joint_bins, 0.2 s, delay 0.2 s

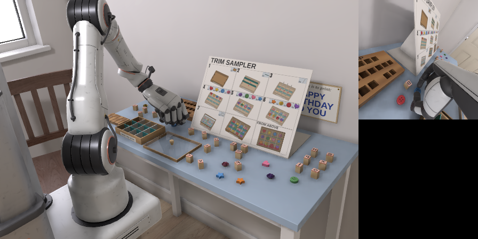R joints -38 25 108 -64 78 118, 552 194 14, 13 0 -99, 25 -97 3, 5, tips 25 46 155, 26 83 157, 9 62 96, -14 58 86, -30 58 77. Torso joints 418. Base. Camera -289 -693 623, 63 64 -43, 68 -73 -8

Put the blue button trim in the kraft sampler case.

127 124 124 129 137 115 0 128 128 128 128 128 128 128 129 127 128 128 127 128 128 127 128 128 128 128
